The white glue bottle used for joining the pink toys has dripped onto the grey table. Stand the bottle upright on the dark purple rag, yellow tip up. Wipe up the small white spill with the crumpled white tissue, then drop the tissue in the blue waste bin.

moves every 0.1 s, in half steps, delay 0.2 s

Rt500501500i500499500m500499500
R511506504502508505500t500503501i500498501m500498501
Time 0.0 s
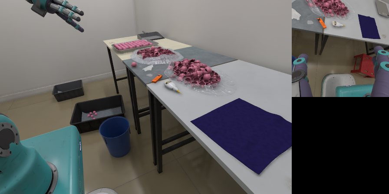C533 R447509378577564507539462416106t500437622i510562623m490562623e419474310

R528516509507518516500t500507503i500495502m500495502
R542524512508528523500t500502501i500498501m500498501
R547524512511530524500t500508503i500494502m500494502
R547524512511530524500t500499499i500502499m500502499
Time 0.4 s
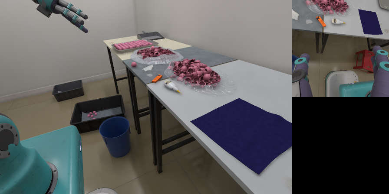C533 R451512379571570501532469411104t500441624i510559625m490559625e421475313

R548526509513530525500t500506501i500495501m500495501
R550526508512530523500t500497497i500501498m500501498
R549526507512530523500t500500498i500499499m500499499
R551526506512532523500t500500498i500500498m500500498
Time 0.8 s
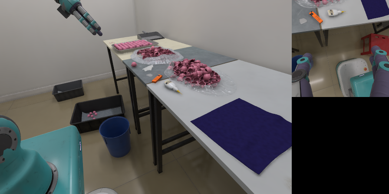C533 R461518381557582493516481403097t500445625i510556625m490556625e426478319

R552526503514532522500t500501500i500501500m500501500
R552526503513530520500t500509501i500494501m500494501
R554526502513530520500t500503500i500497500m500497500
R553526501514530522500i500497499m500497499
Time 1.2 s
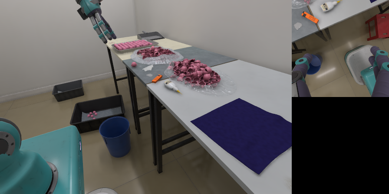C533 R471524382541591490496491401097t500445623i510557624m490557624e433481324

R554526498516530521500t500500499i500498499m500498499
R555526495515532519500t500501499i500497499m500497499
R557528496515532519500t500501500i500499500m500499500
R557530494513530520500t500508501i500493501m500493501
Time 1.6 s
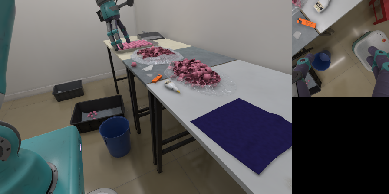C533 R482529382525597492475499403089t500448623i510552623m490552623e442484326

R558528492515530519500t500502500i500497500m500497500
R557526490515532519500t500502500i500496500m500496500
R556528488515532519500i500500499m500500499
R557528485516530521500t500508500i500494500m500494500
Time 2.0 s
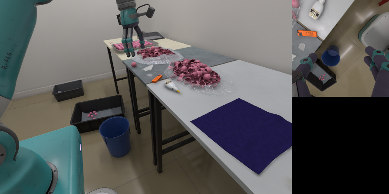C533 R493535380510600499453503412081t500452623i510547624m490547624e451488327

R559528485517530519500t500502500i500501500m500501500
R558528483517532519500t500506500i500494500m500494500
R557530481517532519500t500500499i500498500m500498500
R557528481517530519500t500501499i500496499m500496499
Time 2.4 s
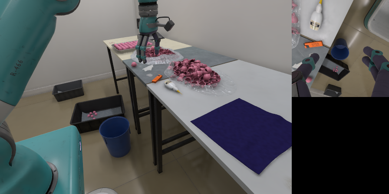C533 R505541377496599510434505425075t500456623i510545624m490545624e461493325

R558528478517530519500t500501500i500498500m500498500
R555530480516530517500t500509500i500492500m500492500
R552534483515528515500t500501500i500498500m500498500
R543540498514522511500t500508500i500492500m500492500
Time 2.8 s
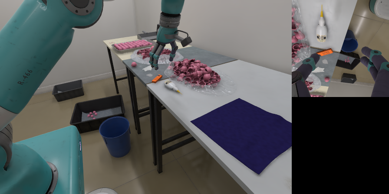C533 R516547373486596523419503441068t500458623i510541623m490541623e471498321

R534548513510514509500t500499500i500499500m500499500
R526554530506508504500t500501500i500498500m500498500
R520558539504504498500t500498500i500499500m500499500
R511546535t500502500i500496500m500496500
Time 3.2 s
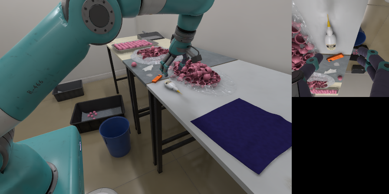C533 R524557376483593532413501451060t500462623i510536623m490536623e478507322

R506522517t500502500i500499500m500499500
Rt500504500i500497500m500497500
Rt500501500i500502500m500502500
Ri500501500m500501500
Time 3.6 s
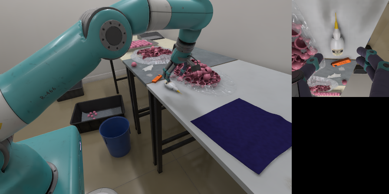C533 R526563380485593533412503452056t500463623i510534623m490534623e480512325

R499514512t500501500i500501500m500501500
R496536530499502503500i500499500m500499500
R494550540497504503500t500502500i500498500m500498500
R494550536497504503500t500506499i500495499m500495499
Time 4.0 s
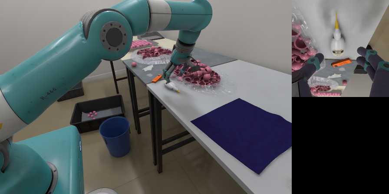C533 R525566383484593533412502452055t500465623i510534623m490534623e480515326

R494542525t500503500i500498500m500498500
R495540518t500500499
R496528511t500498500i500501500m500501500
Ri500501500m500501500
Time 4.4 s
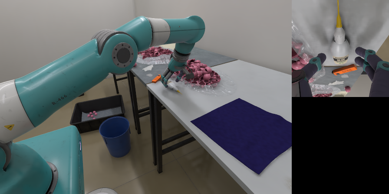C533 R524575388483593532411500454049t500468622i510532623m490532623e481523330

hold
Rt500501500i500499500m500499500
R500500500t500505500i500495500m500495500
hold
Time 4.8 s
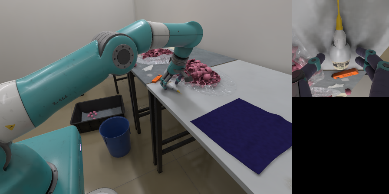C533 R523577389483593532411500454051t500466622i510532623m490532623e481523331

Rt500505500i500495500m500495500
Rt500505500i500495500m500495500
Rt500505500i500495500m500495500
Rt500505500i500495500m500495500
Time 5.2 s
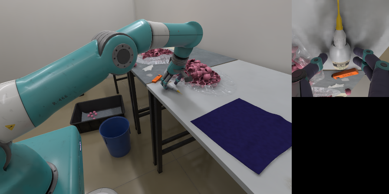C533 R523577389483593532411500454041t500472622i510527623m490527623e481523331

Rt500505500i500495500m500495500
Rt500505500i500495500m500495500
Rt500501500i500495500m500495500
Rt500503499i500498499m500498499
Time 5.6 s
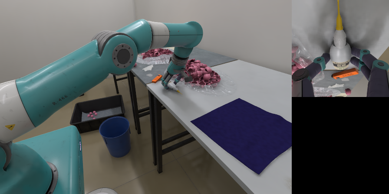C533 R523577389483593532411500454032t500476622i510523623m490523623e481523331

Rt500508498i500495499m500495499
Rt500513496i500493498m500493498
Rm500492498
Rt500512496i500491497m500491497
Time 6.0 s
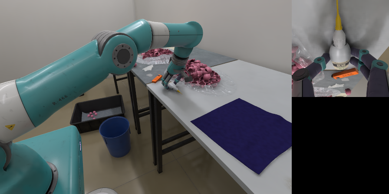C533 R523577389483593532411500454030t500477622i510522623m490522623e481523331

hold
Rt500511497m500490498
hold
R496476495
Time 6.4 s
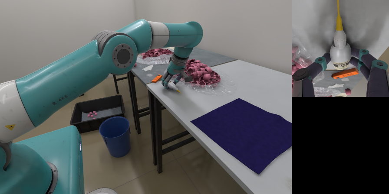C533 R523577389483593532411500454029t500478622i510522623m490522623e481523331

R488442488
R485422481501498497500
R489424476501496493500
R502442475501492487500
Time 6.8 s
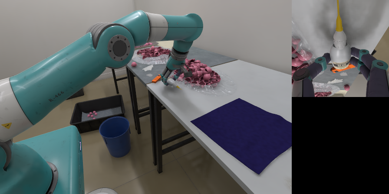C533 R522567387484593532412501453029t500478622i510521623m490521623e478515329

R516462473501486478500
R528480470500482471500
R534490467501480467500
R535494467502480466500
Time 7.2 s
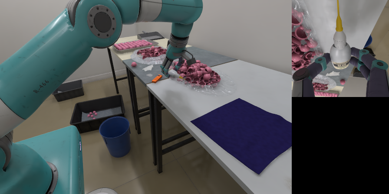C533 R524559381495595532417514446029t500478622i510521623m490521623e474504324

R535494467502480464500
R535494467500480465500
R535494465497482464500
R535496465497482464500
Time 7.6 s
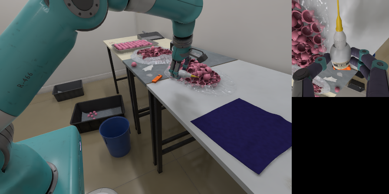C533 R532557375513593534432533435029t500478622i510521623m490521623e471496319

R534496463497482464500
R534498463494482463500
R533498461493482464500
R533498461493482464500
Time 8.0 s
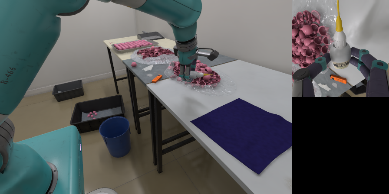C533 R540557367532588534451547426029t500478622i510521623m490521623e467490314

R532500459491484465500
R531500457488484464500
R531502457488484464500
R531502456486486464500
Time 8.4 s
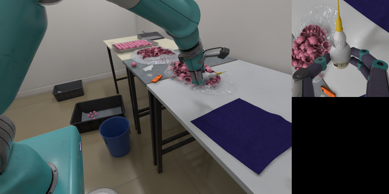C533 R547557359549580534473551418029t500478622i510521623m490521623e465487310

R531504456486488464500
R530506454484488463500
R529506452482488464500
R529506452481488467500
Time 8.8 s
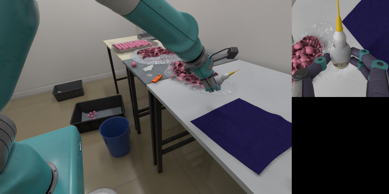C533 R553557350565569532494547412029t500478622i510521623m490521623e465486307

R529508452481488467500
R528510450478490466500
R525510449478492466500
R525510449476494467500
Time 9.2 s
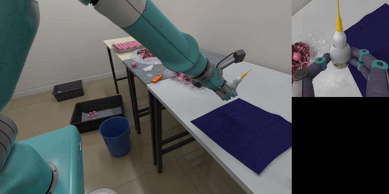C533 R559558340577556530512533406029t500478622i510521623m490521623e467486304

R524510450475494468500
R524510450474494470500
R523510448474494472500
R518522457477494478500
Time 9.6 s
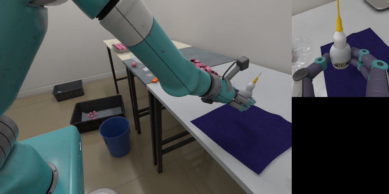C533 R565560329587542525522512403029t500478622i510521623m490521623e471489302

R510540474485496485500
R505540487
R502522495497500499500
hold
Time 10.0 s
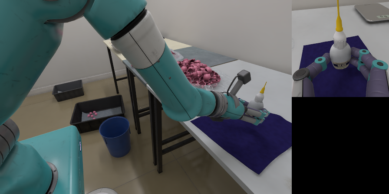C533 R567566323591535523526498403029t500478622i510521623m490521623e477494300

hold
R501502502
R501514502
R500524500
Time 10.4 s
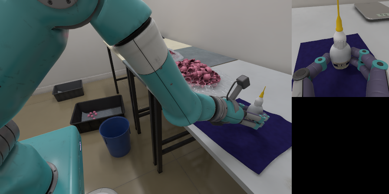C533 R567567323591535523525498403029t500478622i510521623m490521623e478495300

R500524500
R500518500i500491498m500490496
R500512500
R500506500t500508498i500493499m500492498
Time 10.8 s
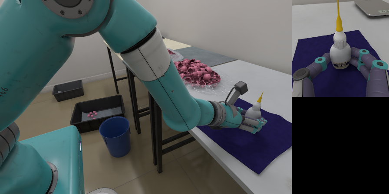C533 R567572323591535523525498403029t500478622i510521623m490521623e480497301

Rt500503500i500498500m500498500
R500502500t500499500i500501500m500501501
Rt500498500i500502500m500502501
Rt500497499i500503499m500504500
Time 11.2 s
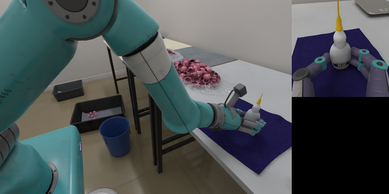C533 R567572323591535523525498403031t500477622i510522623m490522623e480498301

Rt500496500i500504500m500505500
Rt500490500i500510500m500511500
hold
hold
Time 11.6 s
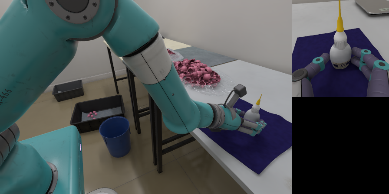C533 R567573323591535523525498403040t500472622i510527623m490527624e480498301

Rm500503499
hold
hold
hold
